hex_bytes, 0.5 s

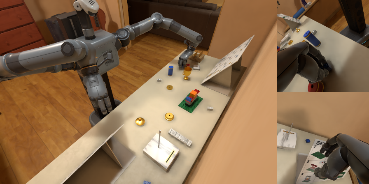R -162 446 384, 1 100 -1, 34 -1 -94, 44, tips 17 17 123, 26 77 124, 6 77 125, -13 40 66. L 330 726 1038, -3 100 -3, 75 4 66, 9, tips 16 -35 123, 25 -61 124, 6 -60 124, -13 -41 58. Base. Camera 1512, -4 70 71, 100 6 0

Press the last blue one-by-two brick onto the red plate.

8008008008008008008AC80080080080080080080080080080080080066969849D7FF7FC7E2FFF800800800800800800800800800800800800800800800
